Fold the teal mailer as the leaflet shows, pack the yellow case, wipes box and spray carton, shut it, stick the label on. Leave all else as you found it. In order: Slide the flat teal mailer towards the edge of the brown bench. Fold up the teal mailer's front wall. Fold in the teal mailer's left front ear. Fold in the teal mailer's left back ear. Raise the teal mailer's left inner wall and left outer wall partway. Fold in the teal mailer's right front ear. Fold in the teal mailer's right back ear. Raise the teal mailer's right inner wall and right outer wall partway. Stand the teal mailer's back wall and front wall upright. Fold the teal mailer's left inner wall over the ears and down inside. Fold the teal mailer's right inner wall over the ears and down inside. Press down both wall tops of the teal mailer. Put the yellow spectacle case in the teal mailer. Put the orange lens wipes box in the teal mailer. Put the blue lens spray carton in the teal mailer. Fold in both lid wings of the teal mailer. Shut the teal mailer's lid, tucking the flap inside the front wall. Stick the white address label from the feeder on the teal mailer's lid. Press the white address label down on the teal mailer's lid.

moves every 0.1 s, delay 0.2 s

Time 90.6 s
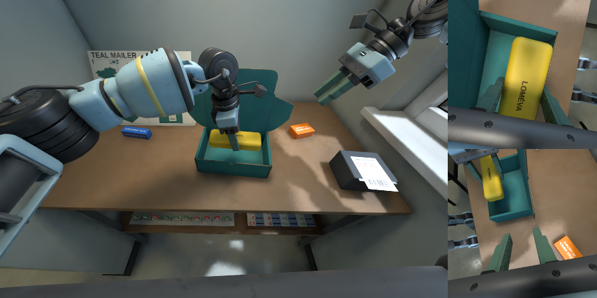C549 R564556344446584506511500599035e625522270 L514585331525597496489499401058e432541296 E498549

hold
L499502500
L500517500
L499533500
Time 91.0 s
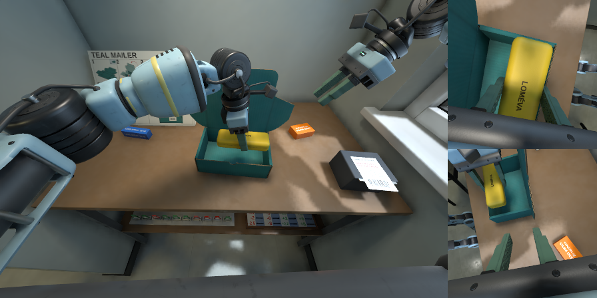C549 R564556344446584506511500599035e625522270 L517585331526597497488500401058e436541296 E498549

L499537500
L499533500
L499528500e498511499
L499526500
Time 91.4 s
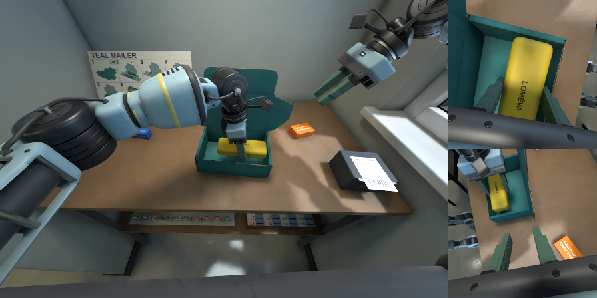C549 R564556344446584506511500599035e625522270 L517596331525597497488500401058e435547296 E498549

L500524500
L500523499500500500510
L500514500501500499507
hold
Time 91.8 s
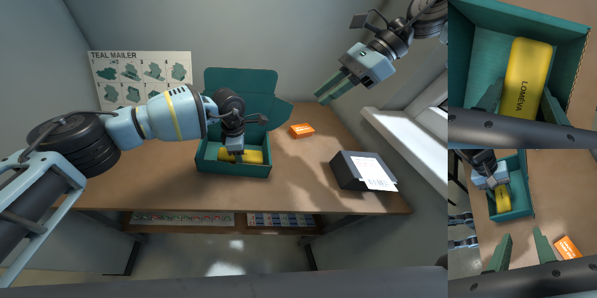C549 R564556344446584506511500599035e625522270 L517608331525597497488500401058e435552295 E498549

L500500500500500500500
hold
hold
hold
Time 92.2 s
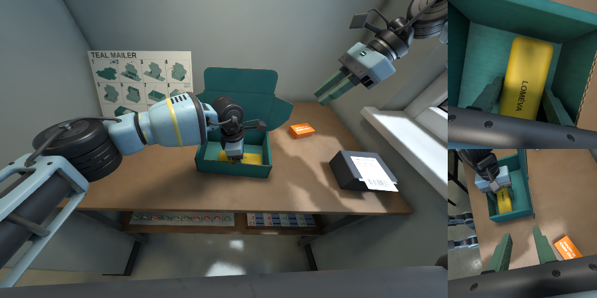C549 R564556344446584506511500599035e625522270 L517611331526596497488500401065e435555295 E498549

R506508504506486494510 L500469501
R513516508512472489521 L498439501500500500497
R516519510515466487500 L487429501502503500500
R516519511515465487512e490501510 L472439501504507499495
